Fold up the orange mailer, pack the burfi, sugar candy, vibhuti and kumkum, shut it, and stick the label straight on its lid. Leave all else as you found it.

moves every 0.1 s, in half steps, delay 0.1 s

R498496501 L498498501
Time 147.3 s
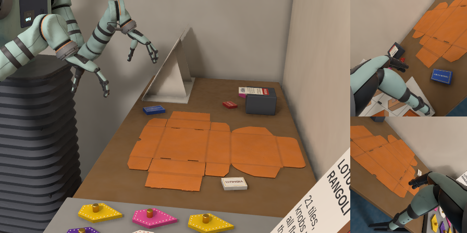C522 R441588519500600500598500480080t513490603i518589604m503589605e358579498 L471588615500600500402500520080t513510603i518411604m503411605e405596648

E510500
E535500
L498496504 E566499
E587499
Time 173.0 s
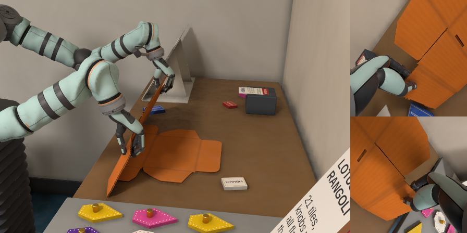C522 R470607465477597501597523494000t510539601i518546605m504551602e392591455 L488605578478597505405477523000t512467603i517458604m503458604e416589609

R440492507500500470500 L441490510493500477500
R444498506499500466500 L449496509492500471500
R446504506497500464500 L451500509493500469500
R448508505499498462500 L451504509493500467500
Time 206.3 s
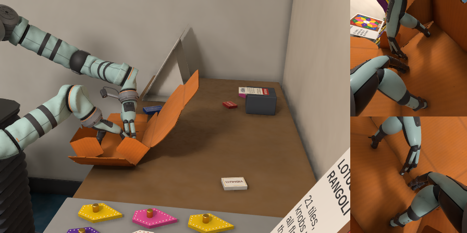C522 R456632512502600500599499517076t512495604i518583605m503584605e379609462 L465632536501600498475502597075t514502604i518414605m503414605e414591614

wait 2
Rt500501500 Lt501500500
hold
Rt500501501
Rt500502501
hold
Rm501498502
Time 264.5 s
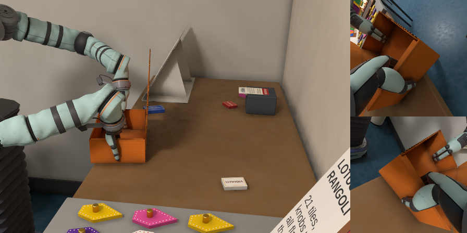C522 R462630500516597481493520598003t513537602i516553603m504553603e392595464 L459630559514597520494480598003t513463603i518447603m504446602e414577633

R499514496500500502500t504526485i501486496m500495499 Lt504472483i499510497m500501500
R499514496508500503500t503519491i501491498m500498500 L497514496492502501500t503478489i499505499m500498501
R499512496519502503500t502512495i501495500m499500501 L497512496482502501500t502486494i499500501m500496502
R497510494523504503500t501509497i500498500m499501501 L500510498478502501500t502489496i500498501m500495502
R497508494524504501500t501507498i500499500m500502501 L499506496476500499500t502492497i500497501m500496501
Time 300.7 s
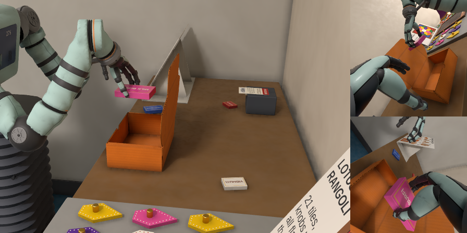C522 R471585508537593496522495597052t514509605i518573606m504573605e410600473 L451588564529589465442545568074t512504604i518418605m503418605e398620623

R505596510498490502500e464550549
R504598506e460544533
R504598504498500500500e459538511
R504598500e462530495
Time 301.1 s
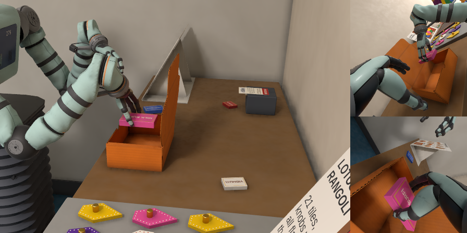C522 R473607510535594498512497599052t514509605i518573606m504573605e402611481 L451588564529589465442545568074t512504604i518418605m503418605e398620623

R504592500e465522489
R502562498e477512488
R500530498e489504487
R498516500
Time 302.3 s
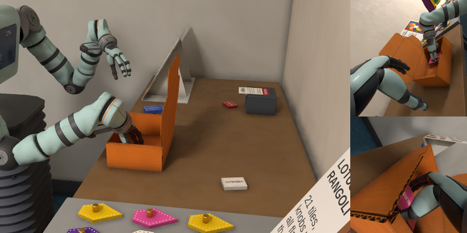C522 R474630510535593498513498599056t513506605i518575605m504575605e393617479 L458592575528593476450536579074t512504604i518418605m503418605e401617632

R496492500t500494500i500506500m500505500 L545528569530516496500e515476535
R494470500t500489499i500509500m500509500 L547532565530516494500e514480527
R492442501t500492500i500507500m500506500 L549538561530516494500e513484517
R490420501i500501500m500502500 L548548553530516496500e512490505
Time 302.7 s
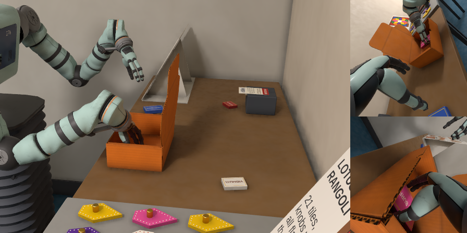C522 R474628510536593497513498599067t513500605i518581606m504580606e393617478 L469599591530595493462518591074t512504604i518418605m503418605e404612641

R490406501i500498500 L547556543528514496500e508496493
R490400501 L545564533520508497500e501506482
R490404501t499501500 L542566525510504497500e498512474
R492442501 L525542514
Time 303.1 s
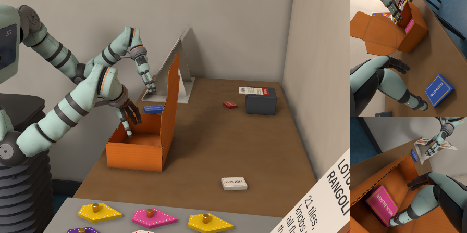C522 R472609511536593497513498599073t513496605i518582606m504582606e400610473 L480612602532594508472502596074t512504604i518418605m503418605e405611640

R496480498 L506512504
hold
hold
hold
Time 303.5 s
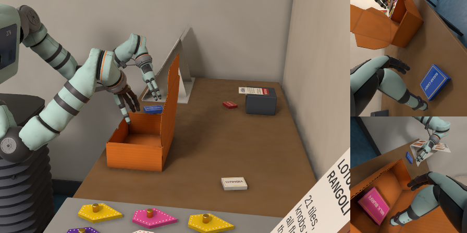C522 R471601511535593497513498599072t512497605i518582606m504582606e403606470 L483618604533594509473500596074t512504604i518418605m503418605e404612638

hold
hold
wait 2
R499492488506512504500 L496534498
R502488476512524505500 L496570498
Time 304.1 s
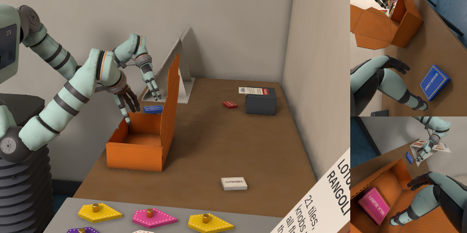C522 R471601510535594498514497599072t512497605i518582606m504582606e403606470 L483619603533594509473501596074t512504604i518418605m503418605e404612638

R502488474513528507500 L496566498
R500488478515530507500 L498546500t500497500i500503500m500503500e485516481
R501490480515532507500 L498524500t500495500i500505500m500505500
R501488480515532507500t500499500i500501500 Lt500495500i500505500m500505500
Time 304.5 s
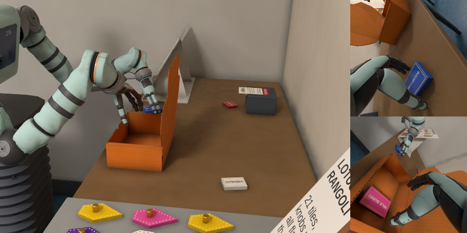C522 R472600505530596501536488593072t512497605i518582606m504582606e401607468 L483632603533594509473501596071t512503605i518420605m503419605e399617635

R501488480515532507500e492508503 Lt500495500i500505500m500505500
R501490480515532507500t500498500i500501500m500501500e492510505 Lt500495500i500506500m500505500
R501490482515532507500e494508500 Lt500495500i500506500m500505500
R501490482515532509500i500501500m500502500e494504498 L498494500t500495500i500507500m500505500
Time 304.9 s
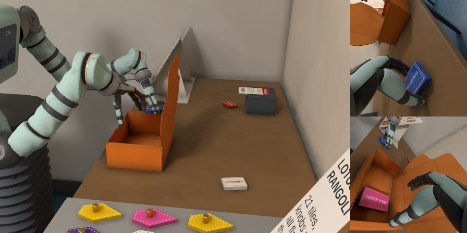C522 R472598501525597505558481579075t512495605i518583605m504583606e399609467 L483633603533594509473501596059t512497605i517423605m504426605e399617634

R501490480515532509500e494504500 L498476500t500496500i500507500m500505500
R500488480515532507500t500499500i500501500m500502500 L498452500t500496500i500506500m500505500
R499488480515530507500 L498426500t500496500i500506500m500505500
R499490480513530507500t500498500i500501500m500502500 L498406498t500496500i500505500m500505500
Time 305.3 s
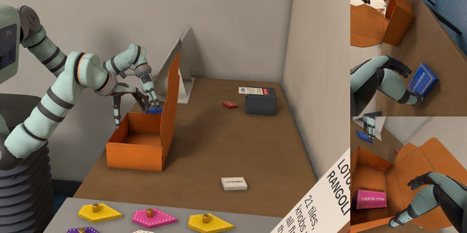C522 R473596497520597511577477560078t512494605i518585605m504585606e397610467 L483626603533594509472501596048t512492605i517431605m504432605e400616635

R501490480513532507500 L497400488500504500500t500496500i500505500m500505500e547458515
R501488480515532507500i500502500 L498406472500508500500t500496500i500505500m500505500e550458504
R500490480515532507500 L496430444500512500500t500496500i500505500m500505500e547466486
R499490480515532507500t500498500m500501500 L492456418500514500500t500496500i500504500m500505500e540478469
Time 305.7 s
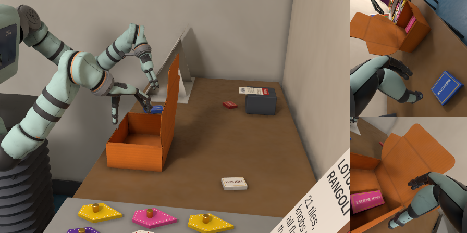C522 R473594492518597517590477537080t512493604i518587605m504586606e396610466 L483606599534594508476500597037t512487605i517437605m504438605e410607639

R499488480515532507500 L491478404500516500500t500496500i500504500m500505500e533488453
R499490480513528507500 L489494401500518500500t500495500i500504500m500505500e526496446
R499494488508518503500 L489500401498518500500t500495500i500504500m500505500e522498440
L491500400498518500500t500495500i500504500m500505500e519496438
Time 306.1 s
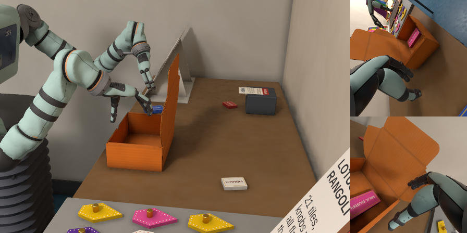C522 R473593488517596523597479514080t512491604i518585606m504587606e396610466 L481603577534594504489500599026t513482605i517442605m504444605e417604630

L491500400500518500500t500495500i500504500m500505500e517492437
L489500403500516498500t500495500i500504500m500505500e515492435
L489498403498516498500t500495500i500504500m500505500e515488439
L489500401498518500500t500495500i500504500m500505500e521476452
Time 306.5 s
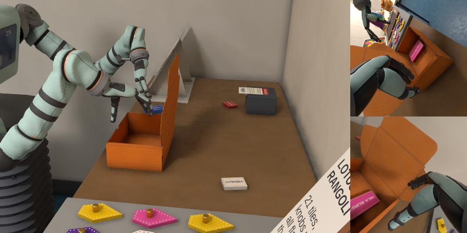C522 R473593488518596523597479512080t512491604i518585606m504587606e395611466 L479603555534594500502499600015t513476605i517447605m504450605e421603617

L491500400498518500500t500495500i500504500m500505500e527464464
L491500410498516498500t500495500i500504500m500505500e528460472
L494498446t500495500i500504500m500504500e519474485
L497496484t500495500i500504500m500503500
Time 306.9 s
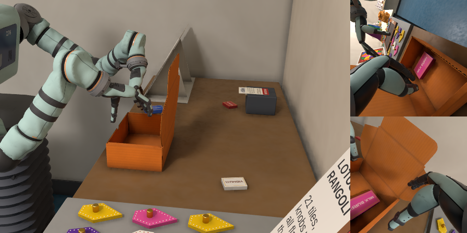C522 R473593488518596523597479512080t512491604i518585606m504587606e395611466 L478604534534594496514499599004t513471605i517452605m504456605e426596608

L498496502498502500500t500495500i500505500
Lt500495500i500505500
Lt500494498i500503499m500502499
Lt501487495i500508497m500504498
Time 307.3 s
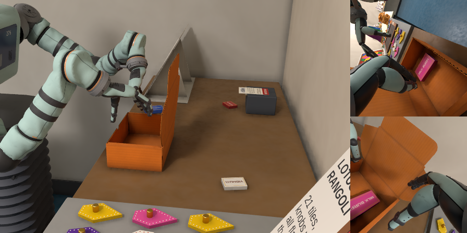C522 R473593488518596523597479513080t512491604i518585606m504587606e395611466 L478604534534594495515500599000t513466605i517456606m504458605e427595608

Lt502481491i499512494m500506496
Lt503479490i499514493m500507496
R496494502 L498498504
Lt504481491
